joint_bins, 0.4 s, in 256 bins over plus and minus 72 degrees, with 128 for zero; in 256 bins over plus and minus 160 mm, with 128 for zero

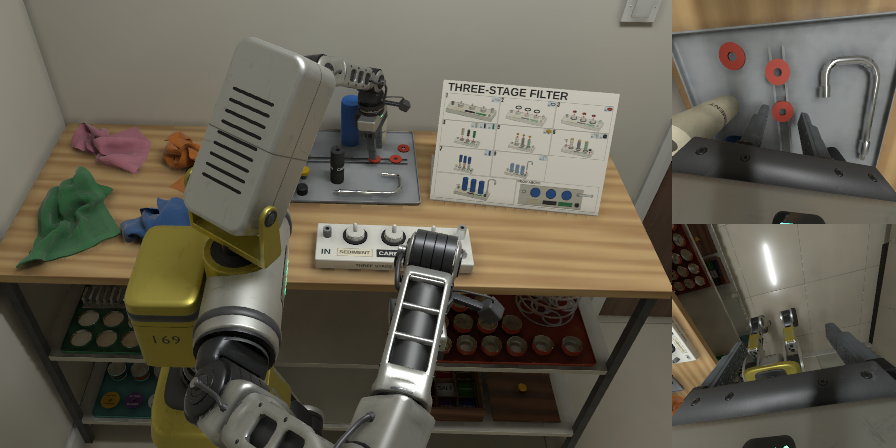R joints 132 44 -94 117 -52 98 -105, 309 -144 1169, 0 0 -100, 0 -100 0, 110. L joints -42 112 -27 51 -13 57 -80, 293 708 896, 13 -5 -99, -32 -95 0, 42. Torso joints 420. Base. Camera 193 -676 1938, 0 72 -69, 100 1 1

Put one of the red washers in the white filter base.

128 128 128 128 128 128 128 255 117 125 138 126 127 125 127 96 128 128 128 128
